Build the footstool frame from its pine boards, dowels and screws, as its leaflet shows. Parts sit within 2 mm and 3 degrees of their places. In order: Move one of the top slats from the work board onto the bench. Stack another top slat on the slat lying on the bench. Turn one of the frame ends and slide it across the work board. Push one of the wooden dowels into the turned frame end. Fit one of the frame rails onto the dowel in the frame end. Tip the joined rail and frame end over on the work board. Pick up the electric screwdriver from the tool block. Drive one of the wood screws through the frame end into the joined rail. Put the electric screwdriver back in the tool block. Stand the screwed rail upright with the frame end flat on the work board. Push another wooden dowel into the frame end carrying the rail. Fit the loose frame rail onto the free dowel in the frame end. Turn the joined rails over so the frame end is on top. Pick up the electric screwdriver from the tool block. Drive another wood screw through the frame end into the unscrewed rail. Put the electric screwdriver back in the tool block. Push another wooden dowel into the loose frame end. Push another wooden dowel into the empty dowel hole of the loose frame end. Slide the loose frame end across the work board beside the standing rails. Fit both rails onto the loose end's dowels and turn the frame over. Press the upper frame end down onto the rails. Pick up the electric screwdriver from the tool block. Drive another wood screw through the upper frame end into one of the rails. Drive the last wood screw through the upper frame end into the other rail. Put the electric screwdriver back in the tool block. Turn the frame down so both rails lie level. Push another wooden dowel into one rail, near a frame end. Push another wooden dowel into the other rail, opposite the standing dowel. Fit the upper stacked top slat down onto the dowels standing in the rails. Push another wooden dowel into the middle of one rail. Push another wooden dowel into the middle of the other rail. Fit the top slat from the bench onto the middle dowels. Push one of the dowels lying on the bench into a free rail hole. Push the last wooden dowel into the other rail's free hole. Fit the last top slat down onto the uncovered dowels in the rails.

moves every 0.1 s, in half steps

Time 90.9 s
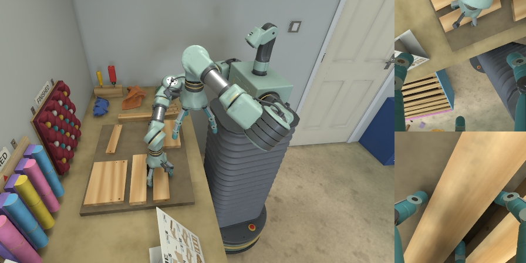C539 R467716429500600500401500483107t500438647i553531647m446531647e480632494 L505625410500600500470500595142t500582647i571459647m429459647e553587364

hold
Rt500507500i497498500m504498500
Rt500508500i496498500
Rt500506500i496498500m504498500
Ri496498500m504498500
Rt500495500i496497500m504498500
Ri496497500m504497500
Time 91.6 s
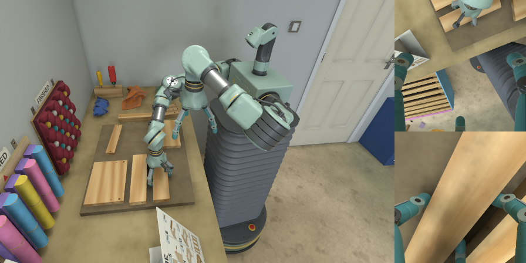C539 R467716429500600500401500483096t500442647i548528647m452528647e480632495 L505625410500600500470500595142t500582647i571459647m429459647e553587364

Rt500504500i492495500m508495500
Rt500522498i476486496m524486496
Rt500535494i462478488m539478488
Rt500535493i465477487m535477487
Rt500528496i486482495m514482495
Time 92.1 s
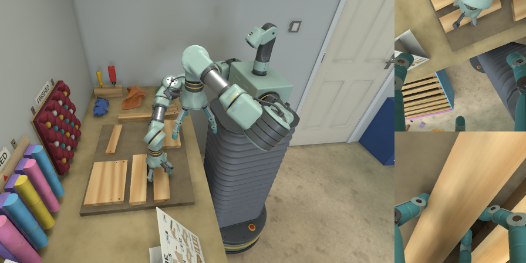C539 R467716429500600500401500483060t500444647i519523642m482523642e480632495 L505625410500600500470500595142t500582647i571459647m429459647e553587364

Rt500520498i511486502m488486502
Rt500513499i523491504m477491504
Rt500510500i523494503m477494503
Rt500507500i516497501m484496501
Rt500506500i509498500m491498500
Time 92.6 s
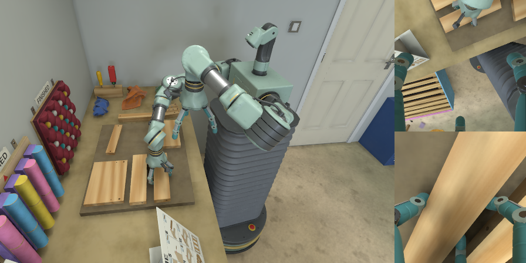C539 R468716429500600500401500483084t500443646i540524647m460524647e480632495 L505625410500600500470500595142t500582647i571459647m429459647e553587364

Rt500510500i502496500m498496500
R500498503t500520499i486487497m514487497
R500498503500500497500t500532495i470478490m530478490
R500498503t500538492i465475486m534475486
R500498503501500494500t500543489i471474485m529474485
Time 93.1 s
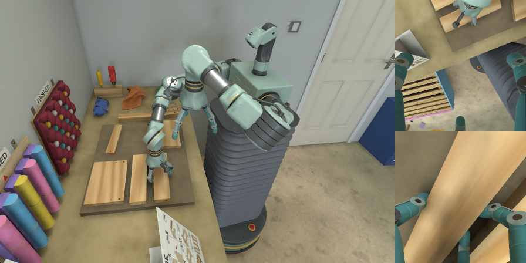C539 R467716429501600500401501483062t500443646i521522643m478522643e480633494 L505625410500600500470500595142t500582647i571459647m429459647e553587364

R498498501t500544489i484473488m517473488
R497498502499500496500i493473492m507473492
R500498503500500497500i496472493m504472493
R500498503500500497500i497472493m503472493
Ri498471493m502471493
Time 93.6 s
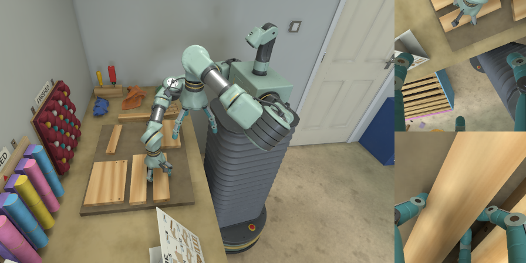C539 R467716429503600500401503483059t500443646i518521643m482521642e480634493 L505625410500600500470500595142t500582647i571459647m429459647e553587364

Ri482479488m518479488
hold
R501498504
Ri489477490m511477490
R501494504
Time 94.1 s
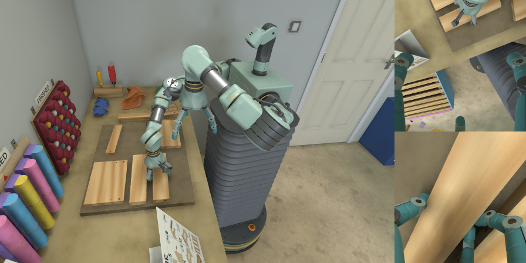C539 R466716429504600501401504483055t500445646i511523640m489523640e481634493 L505625410500600500470500595142t500582647i571459647m429459647e553587364

R502480503
R502466503
R502448503
R502438503
R504426505
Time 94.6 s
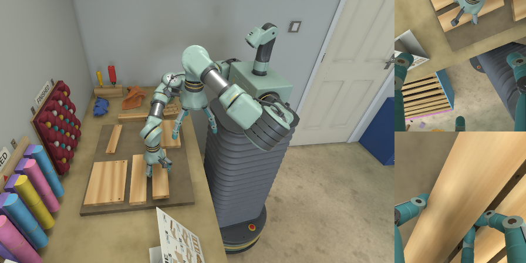C539 R466708429503600500401503483055t500445646i511523640m489523640e480629494 L505625410500600500470500595142t500582647i571459647m429459647e553587364

R502420503
R502428503
R502444503
R504468505
R502484503
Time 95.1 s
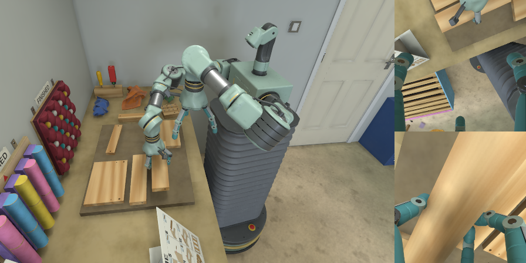C539 R467696429503600500401503483055t500445646i511523640m489523640e479620496 L505625410500600500470500595142t500582647i571459647m429459647e553587364

hold
hold
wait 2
B499492497
B498479492
B497463485
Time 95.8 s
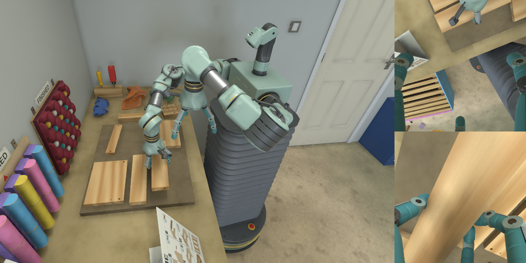C539 R466697431503600501401504484055t500445646i511523640m489523640e478620500 L504625412500600501471499596142t500582647i571459647m429459647e551587368

Ri492476491m508476491 B496450480
B494440476
B493436475
B494437475
B495442477
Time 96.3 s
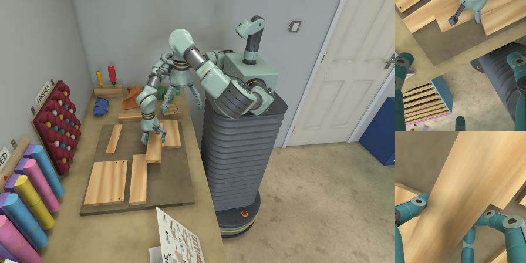C539 R455696472504600500400504492055t500445646i511523640m489523640e474619537 L492624451500600499479501598142t500582647i571459647m429459647e536587399

B495451481
B496464486
Ri492475491m508475491 B498480492
hold
hold
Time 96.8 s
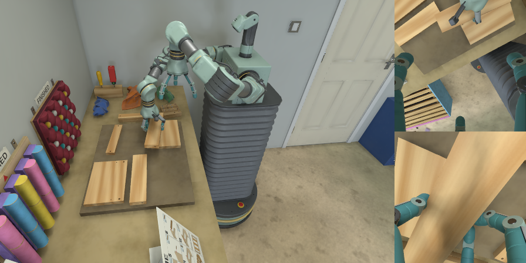C539 R451696493504600499400504496055t500445646i511523640m489523640e473620556 L487624470500600499483501598142t500582647i571459647m429459647e530587416

hold
hold
hold
hold
hold
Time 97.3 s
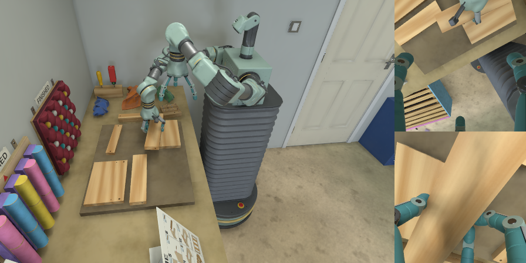C539 R452696490504600500400504496055t500445646i511523640m489523640e473620556 L488625467500600500483500598142t500582647i571459647m429459647e529587416

hold
Rm507474491
hold
hold
hold
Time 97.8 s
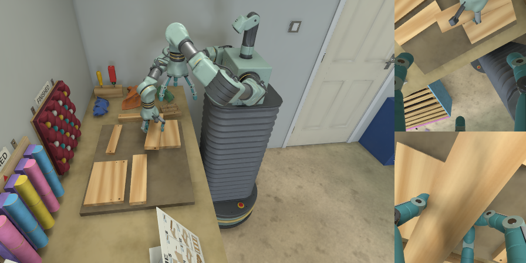C539 R452696491504600500400504496055t500444646i511523640m489523640e473620556 L488625467500600500483500598142t500582647i571459647m429459647e529587416

R502494506494508499500 L496494508500498500500t500495500i496503500m504503500
R502492509490518497500 L491492507
R504488515484534495500 L482488509500496500500t500495500i496502500m504502500
R504482522479546493500i493474491 L476484511500494500500t500496500i496502500m504502500
R505474529474558490500 L469480516502492499500i496502500m504502500
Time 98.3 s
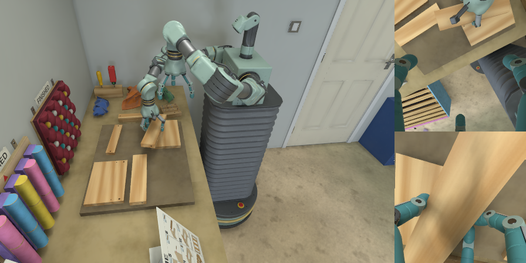C539 R452695492505600491401506513055t500444646i511523640m489523640e470620563 L485623468500600500480500598136t500576647i566462647m434462647e528586418

R504470535472564486500 L463478521500492497500t500497500i496502500m504502500
R505466539470566480500 L457476526500492497500t500497500i496502500m504502500
R505466542470566478500 L451474531502490499500t500497500i496502500m504502500
R506464544470564475500 L447472533502490499500t500497500
R506466544471564472500 L445472537502490499500t500497500i497502500m503502500
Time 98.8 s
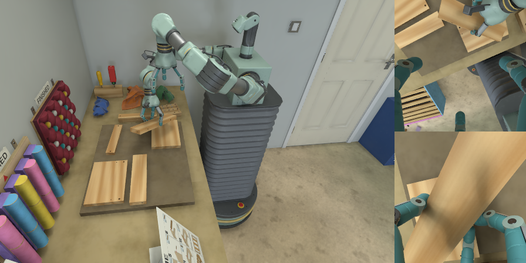C539 R452689499508594467420526554055t500444646i511523640m489523640e466624587 L475619474502600502474499596123t500571647i560465647m440466647e521582426

R506464544471562469500 L446474542500490500500t500497500i496502500m504502500
R506466546472562464500i493474492m506474492 L447476546500490500500t500497500
R506464546472560461500 L449480552500492500500t500497500i496502500m504502500
R506466546473558458500 L450482554500494500500t500497500i496502500m504502500
R507466545473554455500 L456484557500496500500t500497500i496502500m504502500
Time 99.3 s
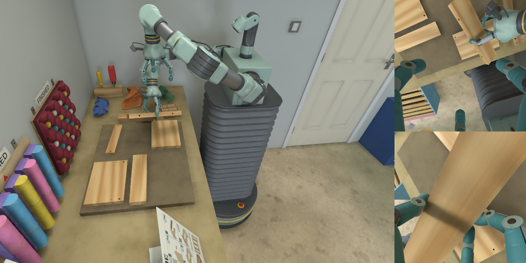C539 R453681508510582443463556574055t500445646i511523641m489523641e467632609 L462614484503600502467499594112t500566647i555468647m445468647e512577440

R506468544473552452500 L459486557t500497500i496502500m504502500
R506468544472550451500 L461490561t500496500i496502500m504502500
R506468544472548448500 L463492564t500496500i496502500m504502500
R507470542473544445500 L467496566t500496500i496503500m504503500
R507470542473542442500 L474498568501502502500t500497500i496503500m504503500
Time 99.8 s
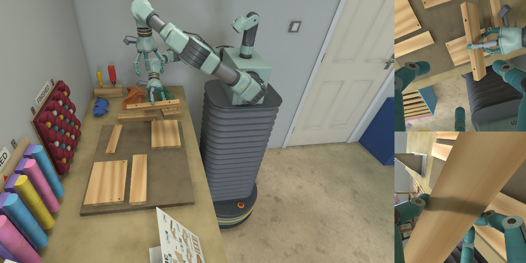C539 R454674517512563423516575564055t500445646i511523641m489523641e474642627 L453612497504600502466499594100t500561647i549471647m451471647e505575456

R506474541475538441500 L479502567t500497500i496503500m504503500
R506474541473536440500 L483506569500504503500t500496500i496502500m504502500
R507476538475532438500 L486508569500506503500t500496500i496502500m504502500
R508478539475530436500 L491512570500508503500t500496500i496502500m504502500
R507480538474526434500 L496512569500510503500t500496500i496502500m504502500
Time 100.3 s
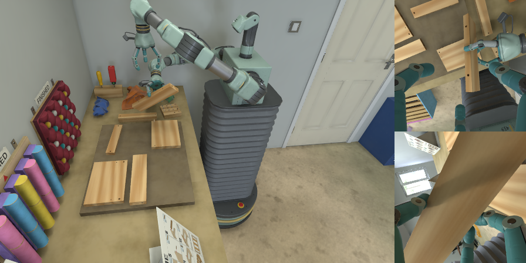C539 R455669526514540410565565539055t500445646i511523641m489523641e483652639 L448614513503600502470499595088t500555647i544475647m456475647e500576471

R505482536474524434500 L500516568500510503500t500496500i496503500m504503500
R506488534476520433500 L503516566500510503500t500496500i496503500m504503500
R506492534476516433500 L507518561498510501500t500496500i496503500m504503500e485522549
R508500529476512433500 L508516552498510501500t500496500i496502500m504502500
R507506525475510436500 L510516545500510503500t500495500i495502500m505502500
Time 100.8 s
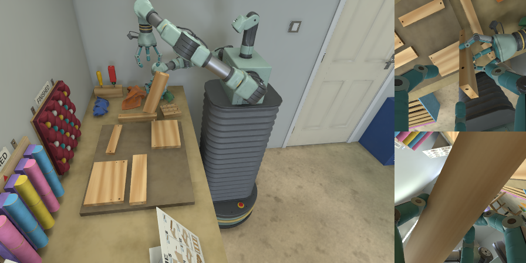C539 R456666534514515402594528517055t500444646i511523641m489523641e493661646 L448618528502600501477500597076t500549647i538478647m462478647e497579482

R505516516480506445500 L510512535500508503500t500495500i495502500m505502500
R505522509484504457500 L512512529500508503500t500495500i495503500m505503500
R504530502490502475500 L510508520t500495500i495503500m505503500
R504532499 L509506515498504501500t500495500i495503500m505503500
R503524498 Lt500495500i495503500m505503500
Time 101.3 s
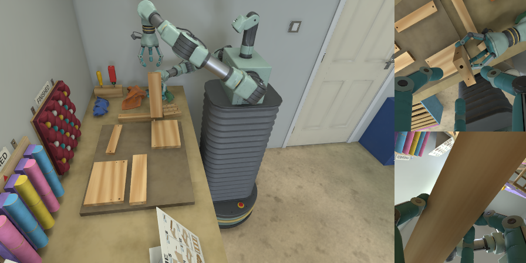C539 R456671537512500401599500512055t500444646i511523641m489523641e498670646 L449620534500600500482500598060t500542647i532482647m468482647e496581485

Ri494474491m505473492 Lt500494500i495503500m505503500
Lt500494500i495503500m505503500
Lt500494500i495503500m505503500
Lt500494500i495503500m505503500
Lt500494500i495503500m505503500
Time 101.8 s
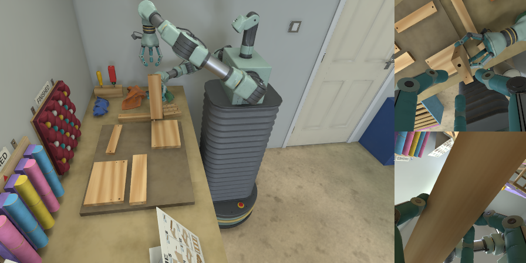C539 R456673537512500401599500512055t500444646i511523641m488523641e498671645 L449621535500600499483501598044t500533647i524486647m476486647e496581486

Lt500494500i495503500m505503500
R503496498 L505500496t500494500i495503500m505503500
R504494495 L507500492t500494500i495503500m505503500
Lt500494500i495503500m505503500
Lt500494500i495503500m505503500
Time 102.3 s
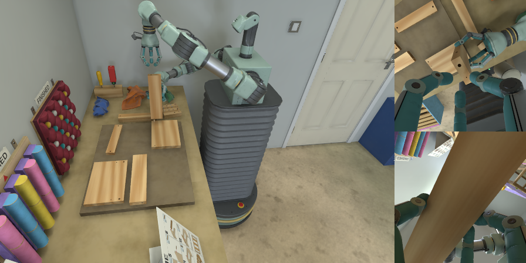C539 R456673536512500401599500512055t500444646i511523641m488523641e498671645 L449621534500600499483501598027t500524647i518490647m482490647e496581485

Lt500494500i495503500m505503500
Lt500494500i495503500m505503500
Lt500494500i495503500m505503500
Lt500494500i495503500m505503500
Lt500494500i495503500m505503500
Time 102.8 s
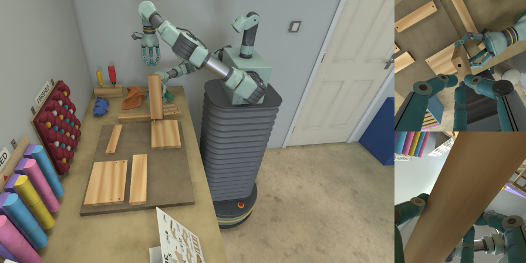C539 R456673536512500401599500512055t500444646i511523641m488523641e498671645 L449621534500600499483501598010t500515647i511494647m489494647e496581485

Lt500494499i495503499m505503499
Lt500494499i494503499m506503499
R503504498500498500500 Lt500495500
R504512495500496500500 Lt500496500
R502518493 Lt500498500i497501499m503501499
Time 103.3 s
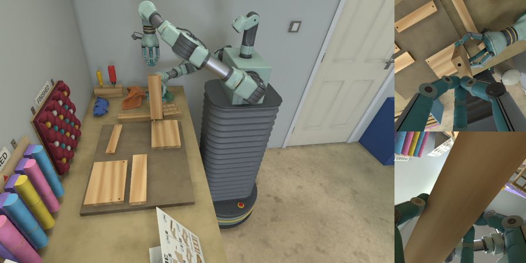C539 R456674536513500401599500513055t500444646i511523641m488523641e498671645 L449621534500600499483501598000t500508647i507496648m493496648e496581485

R502516493 Lt500496497i493504496m507504496
R502514496
R505514496 Lt500496498
R504512499i495473492m505473492
hold
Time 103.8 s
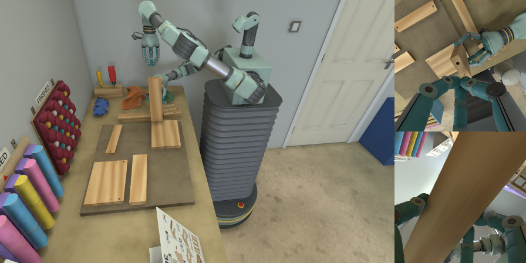C539 R456677535514500401599501514055t500444646i511523641m488522641e498673643 L450621534500600499483501598000t500508647i506497647m494497647e496581485

hold
hold
R502506499 L503512498
L503530498503502500500
L502550496
